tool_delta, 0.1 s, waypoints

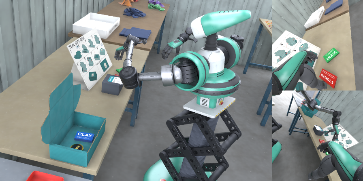R 335 733 1779, -14 98 -10, -82 -17 -55, 86, tips 15 -4 125, 21 97 126, 4 97 126, -12 98 121, -27 98 106. L 9 758 1686, 0 100 1, 49 1 -87, 86, tips 15 4 124, 20 -98 125, 4 -98 125, -13 -98 122, -27 -95 107. Base. Camera 1683, 6 50 86, 99 -12 0

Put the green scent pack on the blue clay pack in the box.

R500501500500500500501t500499500i500500500m500500500r500500501l500501500 L561428525501500489501t500501500i500500500r500501501l499497498 B500500500
